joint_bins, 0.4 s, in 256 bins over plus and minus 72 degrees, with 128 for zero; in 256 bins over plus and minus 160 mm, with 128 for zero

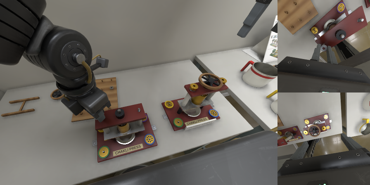R joints -1 147 20 108 -80 58 124, 358 -428 409, 0 0 -100, 0 -100 0, 110. L joints 132 11 -92 135 -62 33 -9, 307 63 235, -1 0 -100, -77 -64 1, 21. Torso joints 667. Base. Camera 124 -19 537, 61 -15 -78, -24 -97 0

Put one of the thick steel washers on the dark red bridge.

128 128 128 128 128 128 128 255 125 126 127 130 128 122 131 29 128 128 128 128
